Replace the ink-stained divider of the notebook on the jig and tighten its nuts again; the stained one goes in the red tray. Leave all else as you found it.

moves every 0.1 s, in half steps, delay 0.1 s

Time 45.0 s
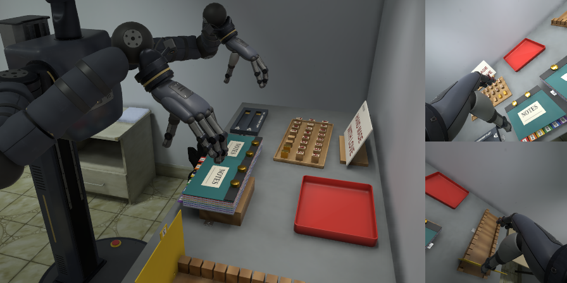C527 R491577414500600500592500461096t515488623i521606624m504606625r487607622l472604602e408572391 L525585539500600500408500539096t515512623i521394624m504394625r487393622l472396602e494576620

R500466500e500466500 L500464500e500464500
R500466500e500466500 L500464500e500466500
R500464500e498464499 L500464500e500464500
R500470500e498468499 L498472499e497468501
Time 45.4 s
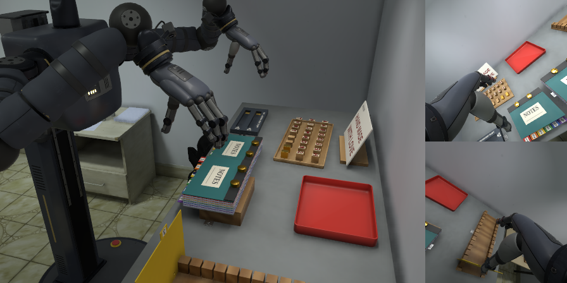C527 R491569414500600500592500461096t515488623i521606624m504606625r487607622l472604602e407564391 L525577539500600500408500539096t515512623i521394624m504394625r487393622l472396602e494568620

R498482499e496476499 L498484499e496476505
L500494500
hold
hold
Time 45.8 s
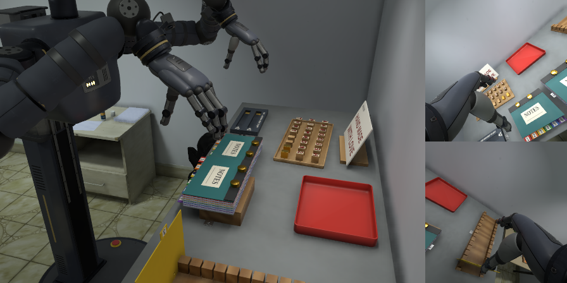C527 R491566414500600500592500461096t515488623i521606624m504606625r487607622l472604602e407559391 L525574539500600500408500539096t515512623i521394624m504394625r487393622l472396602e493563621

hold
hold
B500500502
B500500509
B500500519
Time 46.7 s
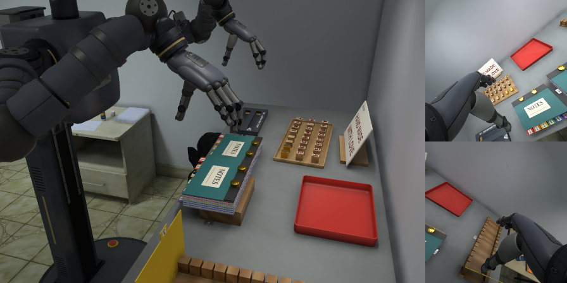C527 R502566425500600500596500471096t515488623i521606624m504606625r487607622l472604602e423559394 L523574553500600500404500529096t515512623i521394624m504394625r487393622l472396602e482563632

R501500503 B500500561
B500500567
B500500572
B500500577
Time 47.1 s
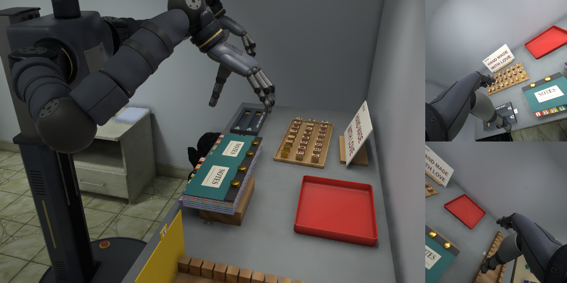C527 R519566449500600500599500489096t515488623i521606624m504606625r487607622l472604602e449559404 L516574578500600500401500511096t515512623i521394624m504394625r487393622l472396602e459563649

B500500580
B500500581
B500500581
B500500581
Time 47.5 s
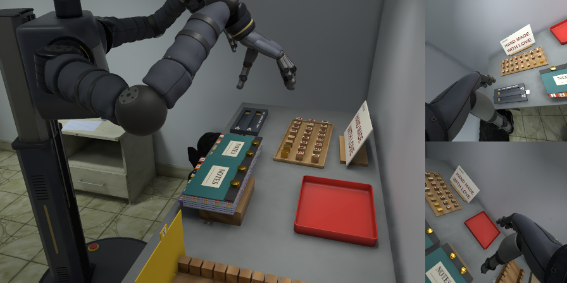C527 R535566482500600500599500513096t515488623i521606624m504606625r487607622l472604602e477559422 L500574607500600500401500487096t515512623i521394624m504394625r487393622l472396602e428563663

B500500579
B500500576
B500500571
B500500566
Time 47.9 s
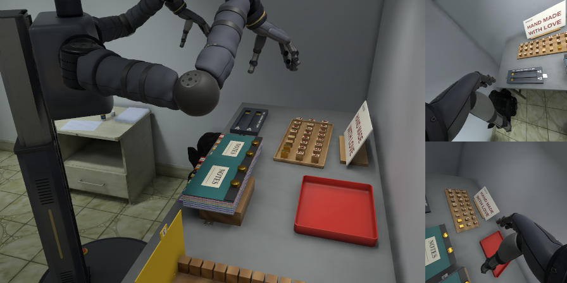C527 R541566518500600500593500536096t515488623i521606624m504606625r487607622l472604602e499559446 L479574632500600500407500464096t515512623i521394624m504394625r487393622l472396602e396563668

B500500559
B500500552
B500500543
B500500535
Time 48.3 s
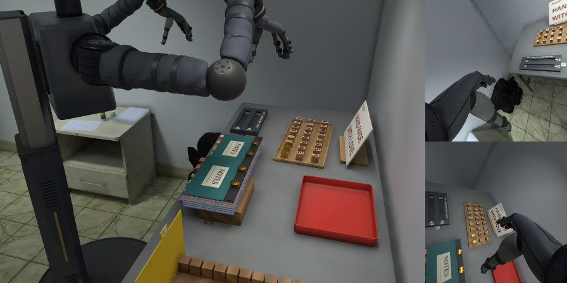C527 R541566544500600500586500551096t515488623i521606624m504606625r487607622l472604602e511559465 L460574646500600500414500449096t515512623i521394624m504394625r487393622l472396602e374563668

R501500496 B500500526
B500500516
R501500496 L503500497 B499500506
B490500501
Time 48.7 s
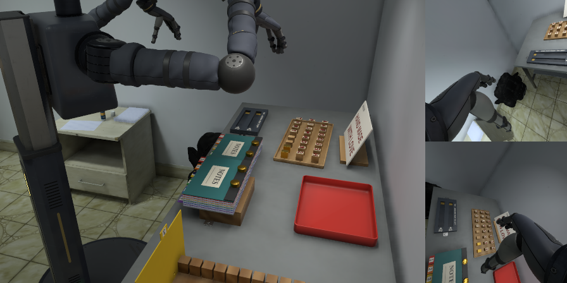C527 R539566554500600500582500557096t515488623i521606624m504606625r487607622l472604602e514559471 L452574650500600500418500443096t515512623i521394624m504394625r487393622l472396602e366563667

B475500499
B461500499
B453500500
B453500500
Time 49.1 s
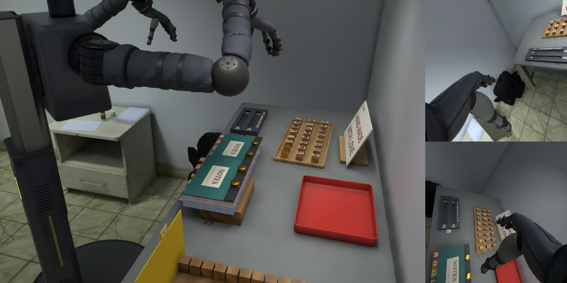C527 R531567548499600500582501557096t515488623i521606624m504606625r487607622l472604602e502559463 L443575644499600500418499443096t515512623i521394624m504394625r487393622l472396602e355563659

B461500500
R507504504 B477500500
L512506508 B493500498
B501500492
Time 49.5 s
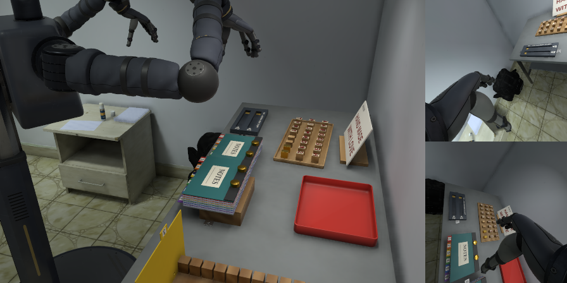C527 R517565538500600500582499557096t515488623i521606624m504606625r487607622l472604602e493559456 L430574634500600500418501443096t515512623i521394624m504394625r487393622l472396602e346563652

B501500482
B500500471
R495496490 L496494492 B500500460
L500496494 B500500451
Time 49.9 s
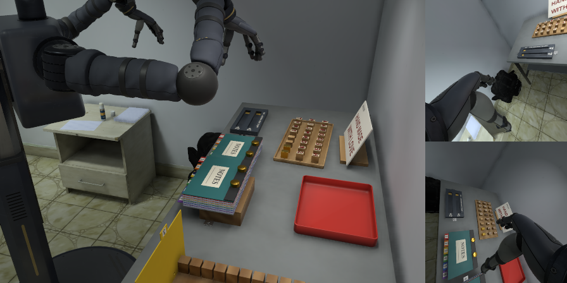C527 R520566533500600500585500553096t515488623i521606624m504606625r487607622l472604602e490559450 L437575633500600500415500447096t515512623i521394624m504394625r487393622l472396602e352563653

B500500444
B500500438
R501500498 B500500431
L499498497 B500500426
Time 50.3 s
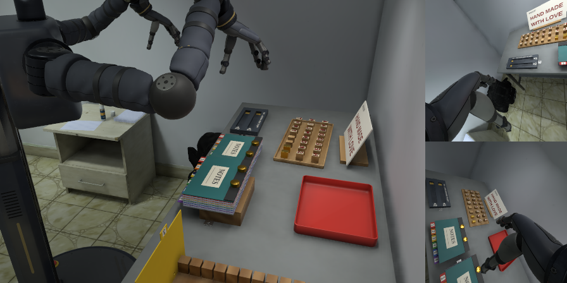C527 R521566507500600500592500539096t515488623i521606624m504606625r487607622l472604602e478559431 L456574619500600500408500462096t515512623i521394624m504394625r487393622l472396602e376563654

L499498496 B500500423
B500500421
B500500419
B500500419
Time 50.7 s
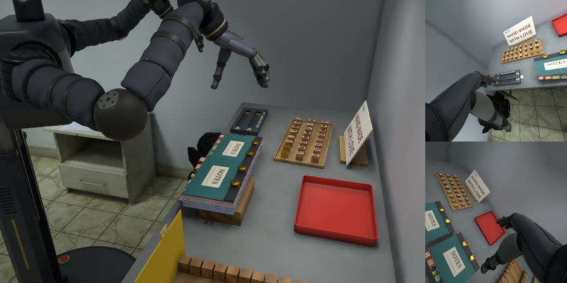C527 R513566467500600500599500513096t515488623i521606624m504606625r487607622l472604602e449559402 L480574592500600500401500487096t515512623i521394624m504394625r487393622l472396602e416563645

B500500421
B500500425
B500500429
B500500435
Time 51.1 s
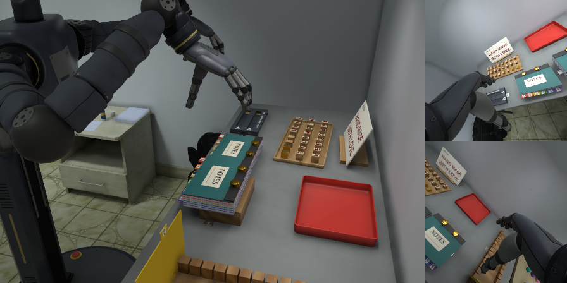C527 R501566438500600500600500493096t515488623i521606624m504606625r487607622l472604602e428559389 L493574567500600500400500507096t515512623i521394624m504394625r487393622l472396602e438563634

B500500441
L499500502 B500500449
B500500458
R501500503 L499500504 B500500468
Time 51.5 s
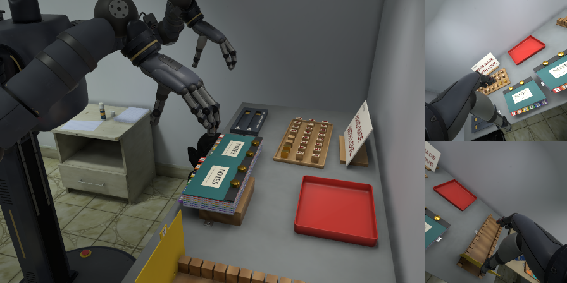C527 R483566413500600500596500473096t515488623i521606624m504606625r487607622l472604602e401559379 L501574541500600500404500527096t515512623i521394624m504394625r487393622l472396602e462563617

B500500477
B500500487
R501498504
L499500502
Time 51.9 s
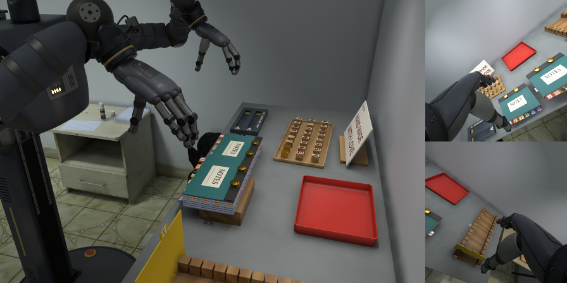C527 R477566406500600500595500468096t515488623i521606624m504606625r487607622l472604602e395559378 L503574534500600500405500533096t515512623i521394624m504394625r487393622l472396602e466563612

hold
R500500500
hold
L500500500
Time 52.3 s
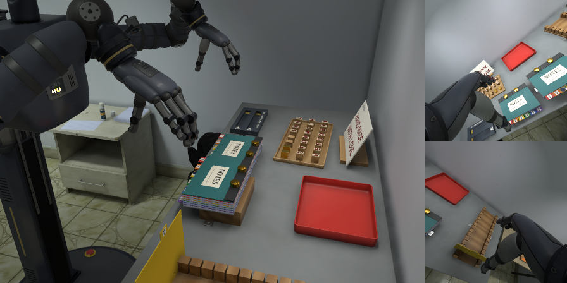C527 R477566407500600500595500468096t515488623i521606624m504606625r487607622l472604602e395559378 L503574534500600500405500532096t515512623i521394624m504394625r487393622l472396602e466563613

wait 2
Rm500499500
Ri498500500m500488501r500494501l500499500
Ri496500500m500457488r500467498l502482507
Ri495500500m502442464r502438474l505451500
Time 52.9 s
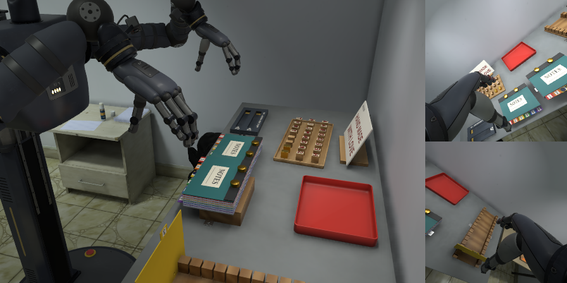C527 R477566407500600500595500468096t515488623i520606624m504599626r487603622l472603603e395559378 L503574534500600500405500532096t515512623i521394624m504394625r487393622l472396602e466563613

Rm502455454r502444453l507437475
Ri498500500m502479464r503467451l505454453
Rr502492471l503482460
Rm500498493l500499479
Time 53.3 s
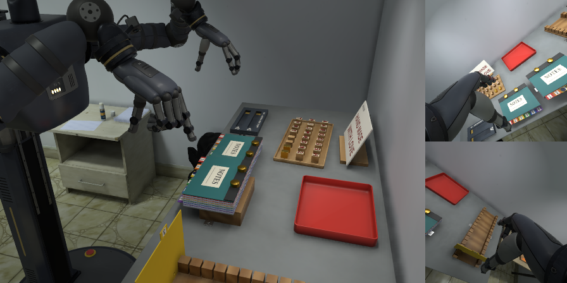C527 R477566407500600500595500468072t515488623i516604624m506546582r490541580l478539582e395559378 L503574534500600500405500532096t515512623i521394624m504394625r487393622l472396602e466563613

Rm500499496l501500496
Rr500501496l501501496
Li501500500r500507501l500501501
Rr500500498l500500499 Li502500500m501500500r500533498l502518507
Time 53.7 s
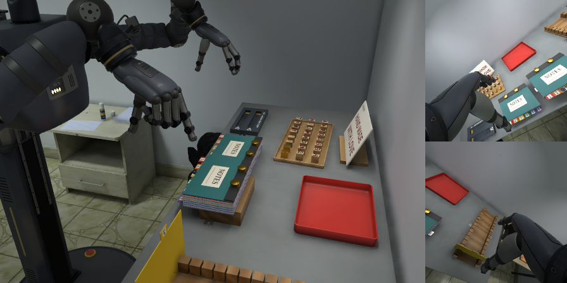C527 R477566407500600500595500468072t515488623i516605624m506543575r490540569l479538562e395559378 L503574534500600500405500532096t515512623i521394624m504394625r487393622l472396602e466563613

Rr500500499l500500499 Lm502500500r501562474l505549500
Li502500500r502556453l507563474
Rl500501500 Lr500532450l504545454
Lr501508471l501517460
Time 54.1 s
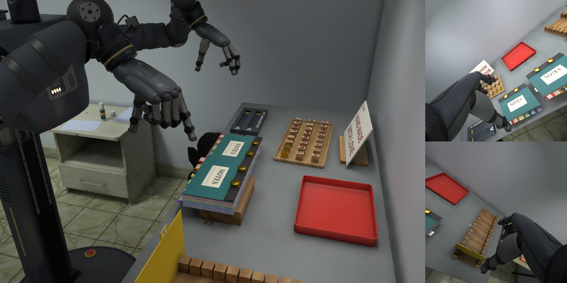C527 R477566407500600500595500468072t515488623i516605624m506543575r490540567l479539559e395559378 L503574534500600500405500532096t515512623i523394624m506394625r489453599l477444603e466563613

Lr501501488l500501481
Lr501500495l501500493
Ll501500496
R501500504503500499500 Ll501500498
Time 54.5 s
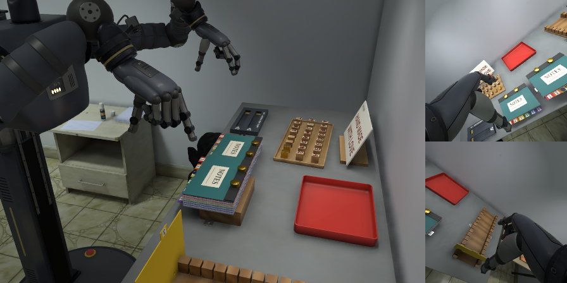C527 R477566407500600500595500468072t515488623i516605624m506543575r490540566l479539560e395559378 L503574534500600500405500532096t515512623i524395624m506394625r490460567l478461562e466563613

R505502510507502498500 Ll500500499
R507504517511502497500
R511506526516502495500e498498499
R512506535523504495500e498496499
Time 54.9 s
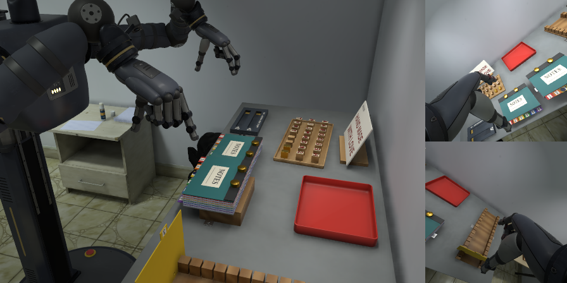C527 R479567410502600506594501467072t515488623i516605624m506543575r490540566l479539560e395560378 L503574534500600500405500532096t515512623i524395624m506394625r490460566l478461560e466563613

R514506542527506494500e500502500
R516508549533508494500e500506500
R516506557540508494500e498504499
R516504564545510495500e498504499
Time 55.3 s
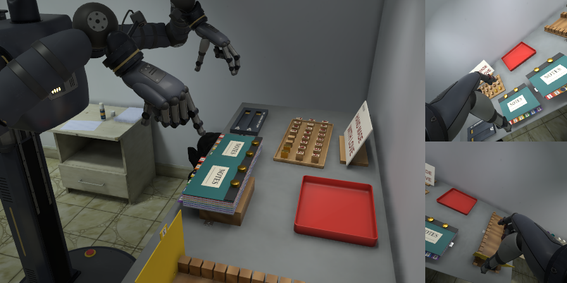C527 R482568421507596528593504463072t515488623i516605624m506543575r490540566l479539560e395560378 L503574534500600500405500532096t515512623i524395624m506394625r490460566l478461560e466563613

R514502569553512498500e498506499
R513498573558514501500e500506500
R512492575563516505500e500508500
R510486576570520509500e498508499
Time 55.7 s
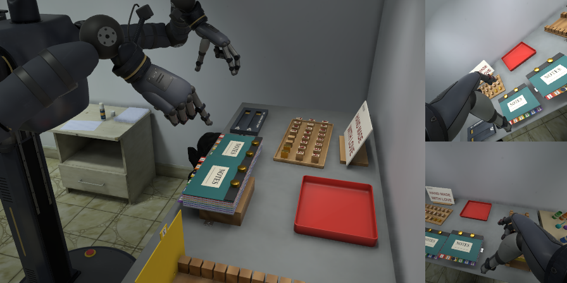C527 R485568435511581558590517459072t515488623i516605624m506543575r490540566l479539560e395561378 L503574534500600500405500532096t515512623i524395624m506394625r490460566l478461560e466563613

R508482576575522515500e498508499
R507476571580522519500e496508499
R507472565584524526500e496508499
R508468555588524534500e496508499
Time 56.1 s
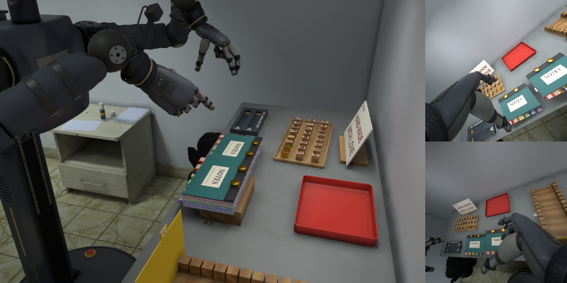C527 R487561454518534592578553466072t515488623i516605624m506543575r490540566l479539560e395563378 L503574534500600500405500532096t515512623i524395624m506394625r490460566l478461560e466563613

R511466545592526539500e496512499
R515466534595526544500e499516502
R516468522597524551500e499514502
R520474510600524556500e496506499
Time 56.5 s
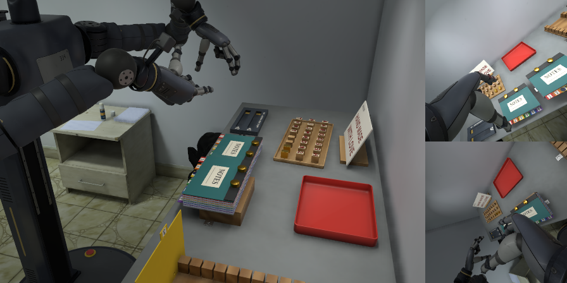C527 R491552464535476590552585503072t515488623i516605624m506543575r490540566l479539560e395565379 L503574534500600500405500532096t515512623i524395624m506394625r490460566l478461560e466563613

R524480497600524561500e496508499
R531486487604522564500e503512503
R543492484613520569500
R559498487615520569500
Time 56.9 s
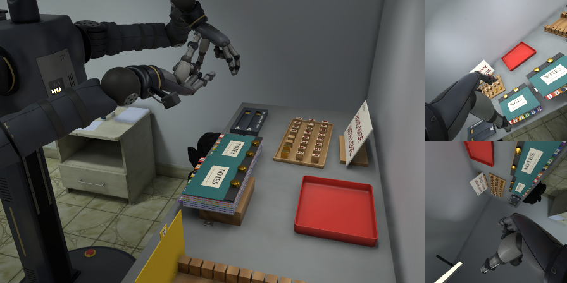C527 R498547461568445548517576563072t515488623i516605624m506543575r490540566l479539560e396567379 L503574534500600500405500532096t515512623i524395624m506394625r490460566l478461560e466563613

R571506493608520565500
R575520496600520561500
R573540495592522560500e553512531
R566562496587524565500e551512533
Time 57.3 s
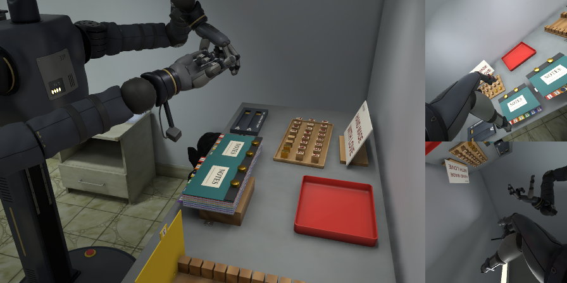C527 R514550457595468497507512599072t515488623i516605624m506543575r490540566l479539560e407568385 L503574534500600500405500532096t515512623i524395624m506394625r490460566l478461560e466563613

R557578499580526565500e548508534
R546590506574528565500e548504536
R533598515566530563500e544502535
R521600521556530562500
